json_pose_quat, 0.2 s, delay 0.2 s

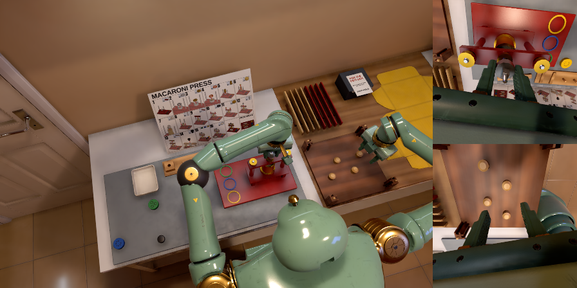R 385 -408 182, 0 0 -100, -97 -23 0, 50. L 462 -55 239, 0 0 -100, 13 99 0, 29. Base. Camera 75 193 1240, 43 -6 -90, -26 -96 -5
{"right": {"position": [0.385, -0.408, 0.182], "rotation": [0.001, -0.783, 0.622, 0.001], "gripper": 0.050}, "left": {"position": [0.462, -0.055, 0.239], "rotation": [0.002, 0.067, 0.998, 0.001], "gripper": 0.029}, "base": [0.000, 0.000, 0.000]}

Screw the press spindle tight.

{"right": {"position": [0.385, -0.407, 0.182]}, "left": {"position": [0.461, -0.054, 0.237], "rotation": [-0.003, 0.424, 0.906, -0.001], "gripper": 0.017}}
